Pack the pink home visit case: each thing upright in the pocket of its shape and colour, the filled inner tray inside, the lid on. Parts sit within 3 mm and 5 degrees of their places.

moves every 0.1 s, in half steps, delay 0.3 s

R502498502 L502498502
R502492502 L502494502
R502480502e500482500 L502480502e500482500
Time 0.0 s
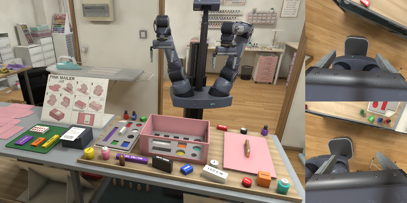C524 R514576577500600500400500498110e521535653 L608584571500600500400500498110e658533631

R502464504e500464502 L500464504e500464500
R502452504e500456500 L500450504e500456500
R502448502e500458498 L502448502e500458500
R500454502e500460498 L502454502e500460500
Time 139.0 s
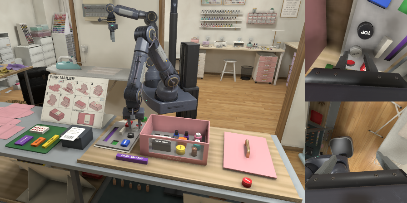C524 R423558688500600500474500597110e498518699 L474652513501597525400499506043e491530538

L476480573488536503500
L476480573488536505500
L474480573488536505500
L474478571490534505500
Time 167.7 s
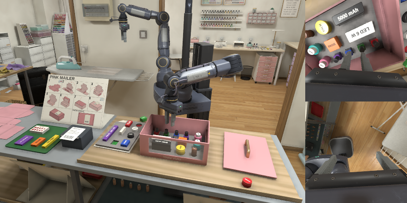C524 R446558683500600500474500597110e521518694 L522635487499600499427500568026e597563509

L573476420494494502500e523512517
L575480418494494504500
L575484418496494504500
L575492420496494502500
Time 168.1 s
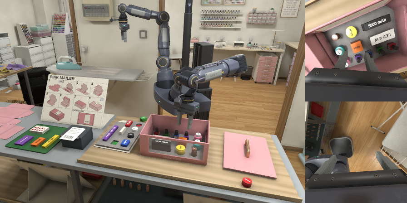C524 R446558683500600500474500597110e521518694 L538629470496600496424499565045e605565515

L573498418494494502500e505526490
L573500418494494502500
L575504418494494504500
L571520422494494502500
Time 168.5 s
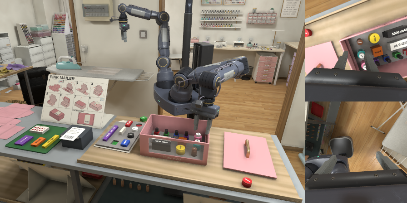C524 R446558683500600500474500597110e521518694 L554626453493600493421499562045e608568517

L567536426494494502500
L562550428494496502500
L562558430494496502500
L558560433496494502500
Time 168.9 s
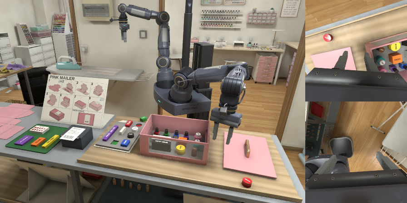C524 R446558683500600500474500597110e521518694 L571627435491599489419499558045e607574513

L552556439496494502500
L539552454
L526548469496498500500
L513536485
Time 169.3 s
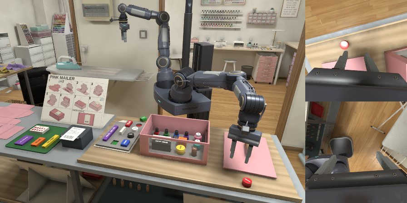C524 R446558682500600500474500597110e521518694 L585639420490599486417499555045e603585505

L504524494
L500512498
hold
hold
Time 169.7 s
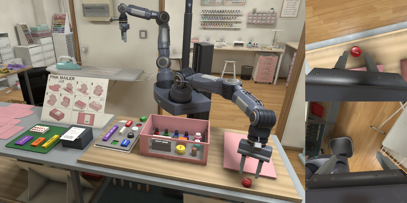C524 R446558682500600500474500597110e521518694 L591650412489598485416499554045e597592500

hold
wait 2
L498496504
hold
hold
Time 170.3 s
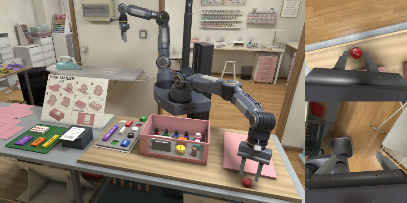C524 R446558682500600500474500597110e521518694 L591652412489598484416500554045e597593500

hold
L500506502
L500514504
L500522504
L502524502
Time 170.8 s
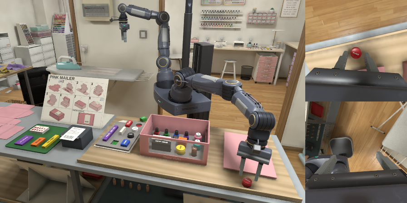C524 R446558682500600500474500597110e521518694 L591652412489598484416500554045e597593500

L500518502
L500512502
hold
hold
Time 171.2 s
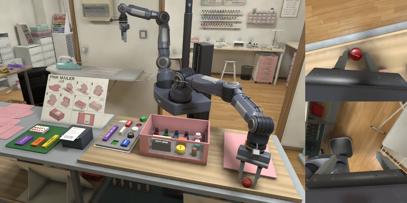C524 R446558682500600500474500597110e521518694 L591657412489598484416499554045e597595500

L500498502500500500460
L500498502500500500460
L500498502500500500460
hold
L500496502498500500462
hold
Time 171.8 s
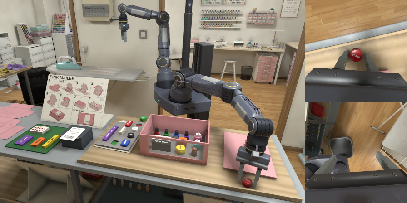C524 R446558682500600500474500597110e521518694 L591658412489598484416499554045e597596500

hold
L500498502
hold
hold
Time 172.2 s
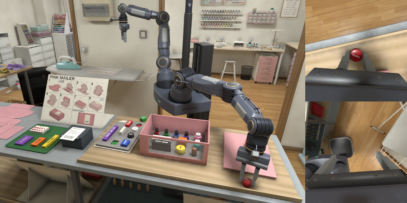C524 R446558682500600500474500597110e521518694 L591658412489598484416500554034e598596500

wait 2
L498478504
L493456510
L483440523500502500500
L468434536e531466526
L453428551500504500500e536456534
L442426561e534446538
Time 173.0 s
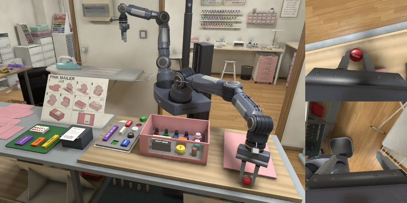C524 R446558682500600500474500597110e521518694 L590654413490598483415500553034e599594501

L440428565502504500500e524448533
L438426566502504502500
L438430566502504502500
L436440568502506500500
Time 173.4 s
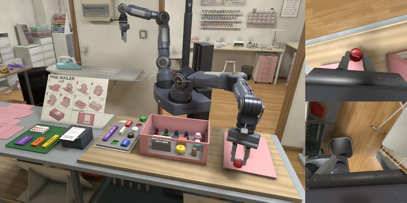C524 R446558683500600500474500597110e521518694 L581639423490598483417501555034e606584509

L429460574502506500500
L423480582500506502500e511474525
L421494583500506502500e509482521
L423498582e501480514
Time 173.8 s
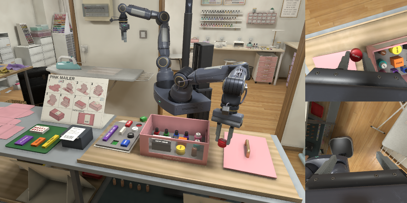C524 R446558683500600500474500597110e521518694 L568625437489598484419500558034e609573515

L421498581502504500500e496480508
L423498582502506502500
L419498583500506502500
L423498584500506500500e480476493
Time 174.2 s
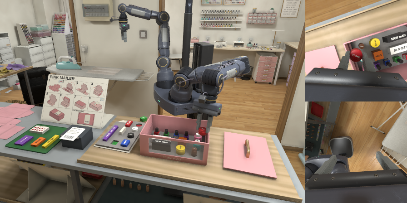C524 R446558683500600500474500597110e521518694 L551623454489598484421501561034e611567520

L421498583502506500500e475478486
L421498581502506502500e469476482
L423498582502506502500e461474480
L423498582500506500500e453470477
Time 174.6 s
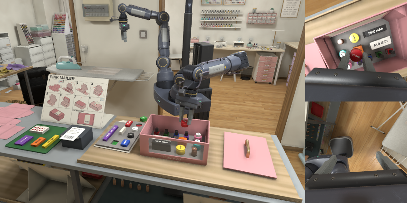C524 R446558683500600500474500597110e521518694 L531622474488598485424501565034e606560520

L421500583500506500500e443468475
L423498582502506502500e435464478
L423498582502506502500e427460480
L425500582e419460481
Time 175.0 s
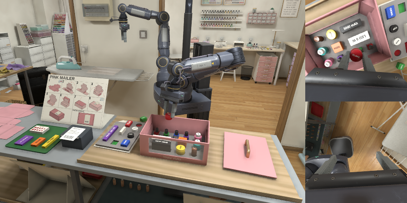C524 R446558683500600500474500597110e521518694 L514622491488598485426501568034e596553515

L423506582500506500500e407458486
L425516578500506500500e400464490
L436544568500504502500e401482482
L449570555502504502500e404510466
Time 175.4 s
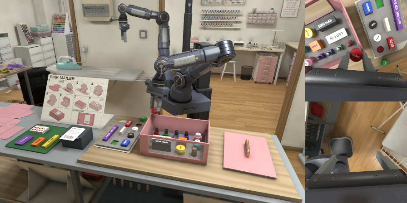C524 R446558683500600500474500597110e521518694 L500623507487598486428500570034e583546511

L457584546502504502500e407536452
L464588540
L474576529500502502500
L485560519
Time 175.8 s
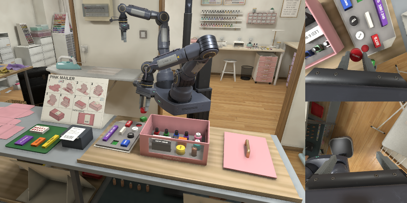C524 R446558683500600500474500597110e521518694 L484634522487598487431500572034e556545504

L493544512500502500500
L498526504
L500510500
L502502502
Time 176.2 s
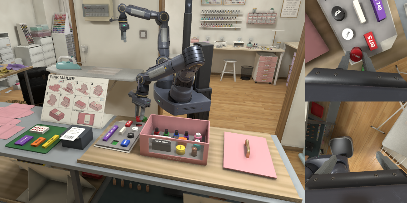C524 R446558683500600500474500597110e521518694 L479649527486598487432500573034e545553498

hold
hold
hold
hold
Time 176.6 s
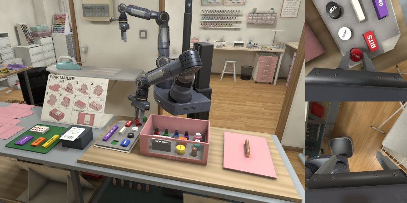C524 R446558683500600500474500597110e521518694 L479652528486598487432500574034e543556496

L504498498
hold
hold
L502500500
hold
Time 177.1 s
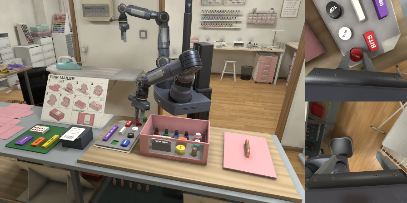C524 R446558683500600500474500597110e521518694 L479652528486598487432500574034e543556496

hold
L502500502
L504504502
L504508502
L504510500
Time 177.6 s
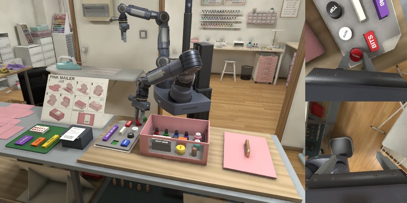C524 R446558683500600500474500597110e521518694 L479652528486598487432500574034e543556496

L502512502
L502510502e499520490
L502510500e501524488
L502508500e503522488
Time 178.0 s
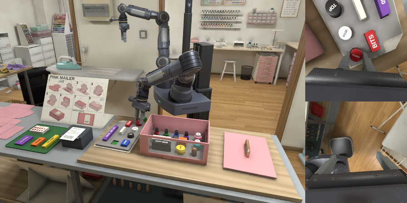C524 R446558683500600500474500597110e521518694 L479654528486598487432500574034e543558496

L502504500500500500510e503518490
L502500500500500500509
hold
hold
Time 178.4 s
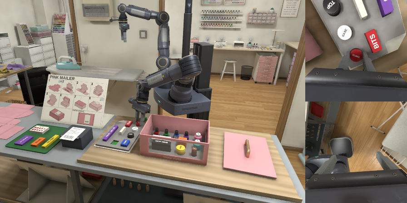C524 R446558683500600500474500597110e521518694 L479657528486598487432500574034e542563493

hold
hold
hold
hold
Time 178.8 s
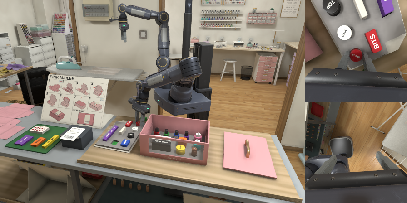C524 R446558683500600500474500597110e521518694 L479657528486598487432500574042e543563493

L502484504
L504468508502500500497
L510462527504500494500
L517464549509502490500
L522472567513502487500
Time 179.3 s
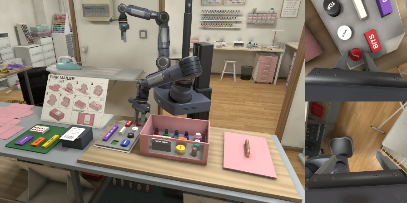C524 R446558683500600500474500597110e521518694 L479655528486598487432500574043e543562493

L526486574513502485500
L522504563511504487500
L515516545509502490500
L509520525506500494500
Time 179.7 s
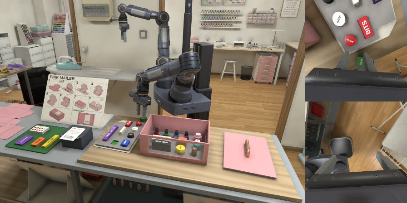C524 R446558683500600500474500597110e521518694 L483648539494600494433500574040e542558496

L505516510
L502510504
L502502500
hold
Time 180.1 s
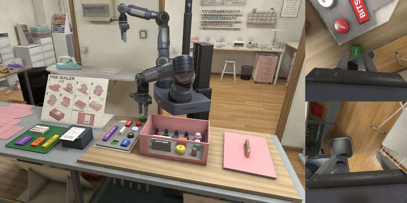C524 R446558683500600500474500597110e521518694 L485652548500600500434500575040e534562495

hold
L502506502e496514494
L502514502e493528490
L502522500e491536487
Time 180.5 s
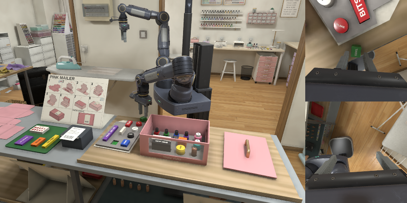C524 R446558683500600500474500597110e521518694 L485652548500600500434500575040e534562495

L502524500e493534488
L502518500500500500500e494526492
L502512500e494516498
L502506500e496504500
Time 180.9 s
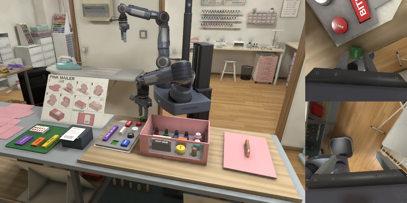C524 R446558683500600500474500597110e521518694 L485656548500600500434500575040e533567493

hold
hold
L502498502500500500461
hold
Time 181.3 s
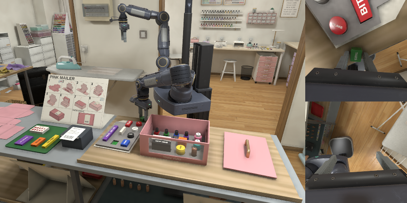C524 R446558683500600500474500597110e521518694 L485658548500600500434500575040e532571492

hold
hold
hold
hold
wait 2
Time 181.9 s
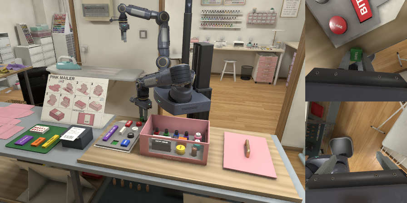C524 R446558683500600500474500597110e521518694 L485658548500600500434500575029e532571492

L500480498
L496460492500498500500
L486450471500492500500
L473454448500486500500
L460468426500482500500
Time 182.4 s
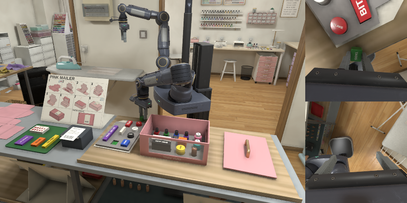C524 R446558683500600500474500597110e521518694 L485656547500600500434500575029e532570492

L451482411500478500500
L446488403500476500500
L448492405498478500500
L448494405498476502500
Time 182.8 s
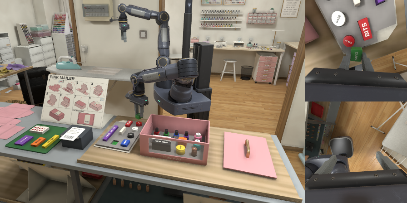C524 R446558683500600500474500597110e521518694 L478647534500600500426500567029e539564493

L448496405498476502500
L450500405498476500500
L450500405498478500500
L447502407498478500500
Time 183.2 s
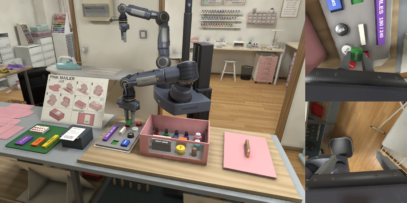C524 R446558683500600500474500597110e521518694 L465646510500600501414500551029e539568491

L451506413498478502500
L462516432498482502500
L473526452498488502500
L485528477
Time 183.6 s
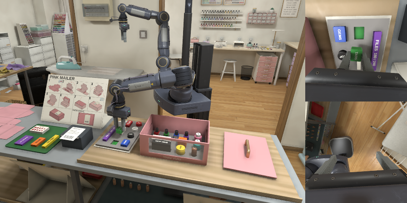C524 R446558683500600500474500597110e521518694 L455646492501600501407500537029e533573491

L494522492500498500500
L500510500
hold
hold
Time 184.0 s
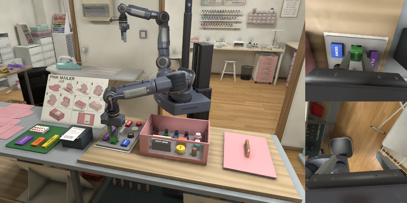C524 R446558683500600500474500597110e521518694 L450652483500600500405500530029e527579490

hold
hold
hold
L502498504
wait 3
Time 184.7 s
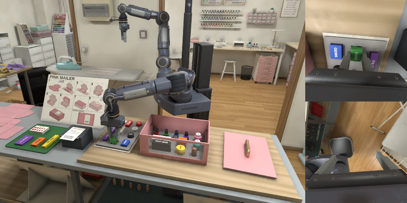C524 R446558683500600500474500597110e521518694 L450653483500600500405500530029e527580490

L502500500
L502504500
L502508500
L502510500
L502510500
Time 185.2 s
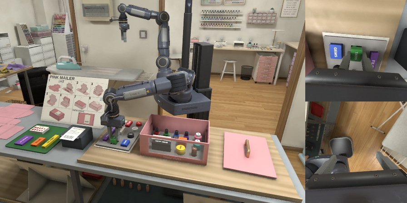C524 R446558683500600500474500597110e521518694 L450653483500600500405500530029e527580490

L502510502
L502508502
L502506500498500500510
L500502500500500500509
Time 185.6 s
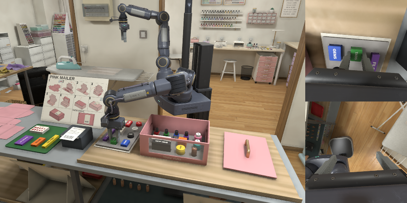C524 R446558683500600500474500597110e521518694 L450656483500600500405500530029e526581490

L500500502
hold
hold
hold
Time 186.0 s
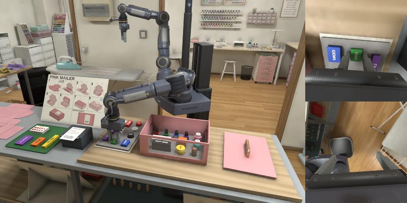C524 R446558683500600500474500597110e521518694 L450657483500600500405500530039e526582490

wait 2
L502480504
L505460510498500502486
L514452535
L523458559
L526464576
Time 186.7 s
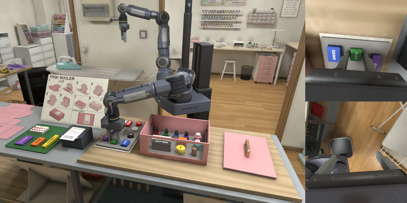C524 R446558683500600500474500597110e521518694 L450656483500600501405500530038e526581490

L529474582
L526490574
L519506555
L512516533
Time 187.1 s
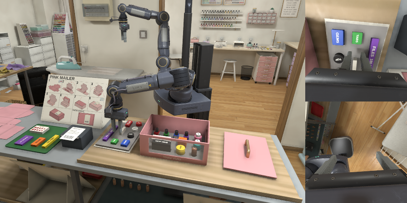C524 R446558683500600500474500597110e521518694 L454646497499600499405500530024e532571491

L507518514
hold
L502502502
hold
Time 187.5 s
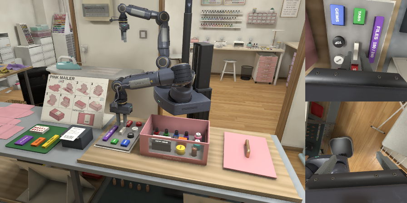C524 R446558683500600500474500597110e521518694 L458648507500600499405500530024e532570492

hold
L502508500
L502520500
L502528500
L502530500
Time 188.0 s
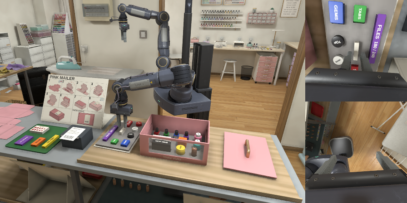C524 R446558683500600500474500597110e521518694 L458649507500600500405500530024e532571491

L502526502
L502516500
hold
hold
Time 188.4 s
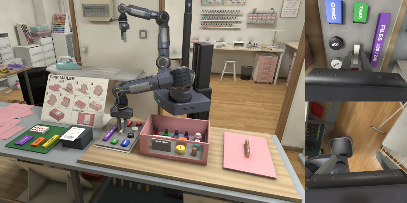C524 R446558683500600500474500597110e521518694 L458655507500600500405500530024e532574491

L500500502500500500476
hold
hold
hold
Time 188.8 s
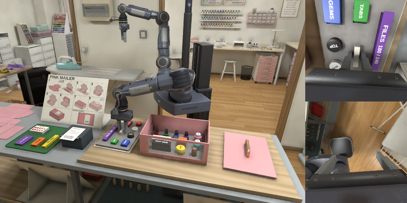C524 R446558683500600500474500597110e521518694 L458657507500600500405500530024e531575490

hold
hold
hold
hold
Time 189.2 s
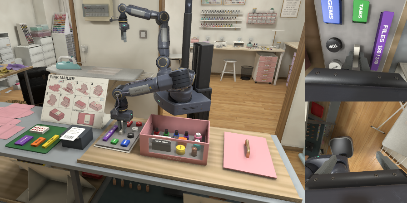C524 R446558683500600500474500597110e521518694 L458657507500600500405500530014e531575490

L502478500
L504458500500498500500
L506434500500496500500
L508416498500496500500
L512400495500494500500
